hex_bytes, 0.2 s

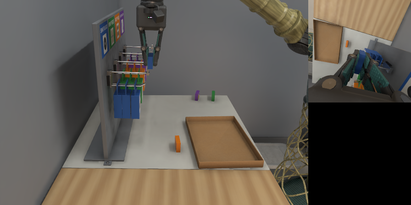R -11 198 816, -3 100 0, -100 -3 5, 14. Camera 522, 0 38 92, 100 1 0

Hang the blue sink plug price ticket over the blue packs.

74784381C8068D67D2EDE
